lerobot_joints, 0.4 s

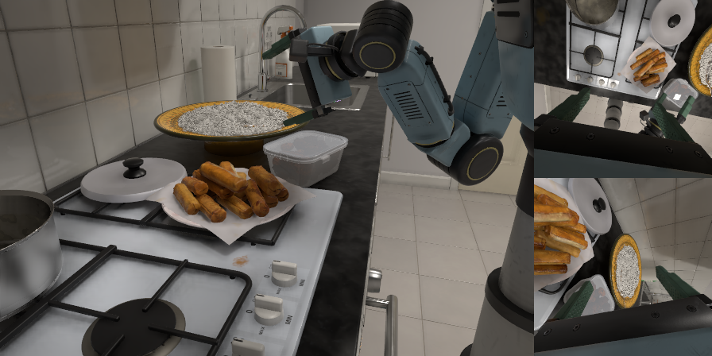R joints 4 9 -38 141 -49 -101 -48, 384 -204 203, 79 -44 -42, 37 -20 91, 110. L joints 116 14 -91 85 115 -97 72, 421 15 394, 0 0 -100, 0 -100 0, 110. Torso joints 428. Camera 203 464 322, 28 -88 -38, -96 -29 -1
{"right_j1.pos": 4.2, "right_j2.pos": 9.5, "right_j3.pos": -37.7, "right_j4.pos": 140.9, "right_j5.pos": -49.3, "right_j6.pos": -100.7, "right_j7.pos": -48.1, "right_grip.pos": 100, "left_j1.pos": 116.5, "left_j2.pos": 13.6, "left_j3.pos": -91.3, "left_j4.pos": 84.7, "left_j5.pos": 115.3, "left_j6.pos": -97.3, "left_j7.pos": 72.4, "left_grip.pos": 100, "t1.pos": 427.6}

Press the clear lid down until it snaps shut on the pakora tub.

{"right_j1.pos": 3.3, "right_j2.pos": 7.1, "right_j3.pos": -38.3, "right_j4.pos": 140.2, "right_j5.pos": -51.7, "right_j6.pos": -97.9, "right_j7.pos": -49.5, "right_grip.pos": 100, "left_j1.pos": 116.5, "left_j2.pos": 13.7, "left_j3.pos": -91.2, "left_j4.pos": 84.7, "left_j5.pos": 115.3, "left_j6.pos": -97.2, "left_j7.pos": 72.4, "left_grip.pos": 100, "t1.pos": 427.3}
